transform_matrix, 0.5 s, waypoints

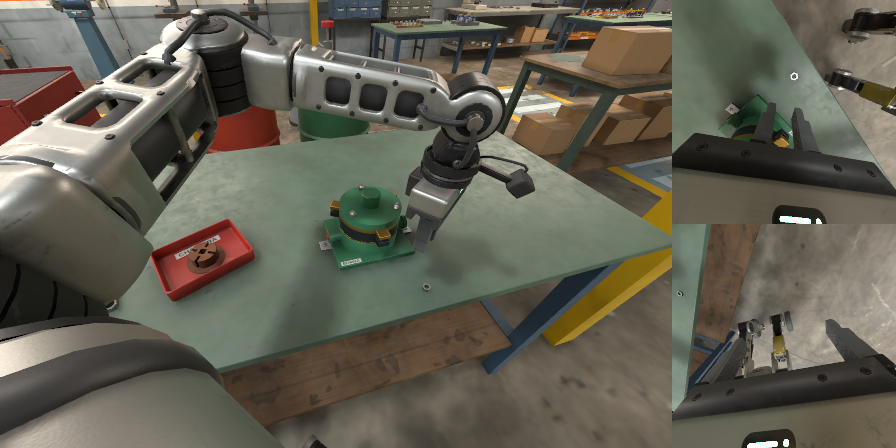R 341 -215 1067, 0 0 -100, 0 -100 0, 110. L 445 97 953, 0 1 -100, -100 6 0, 24. Base. Head 34 43. Camera 109 46 1270, 61 41 -68, 56 -83 0
right matrix: 1.000 0.000 0.000 0.341 0.000 -1.000 0.000 -0.215 0.000 0.000 -1.000 1.067; gripper: 0.110
left matrix: -0.060 -0.998 0.004 0.445 -0.998 0.060 0.008 0.097 -0.008 -0.003 -1.000 0.953; gripper: 0.024
base: 0.000 0.000 0.000
head: 0.595 0.750

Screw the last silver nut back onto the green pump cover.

right matrix: 1.000 0.000 -0.001 0.341 0.000 -1.000 0.000 -0.215 -0.001 0.000 -1.000 1.067
left matrix: 0.315 -0.949 0.003 0.431 -0.949 -0.315 -0.002 0.067 0.003 -0.002 -1.000 0.877
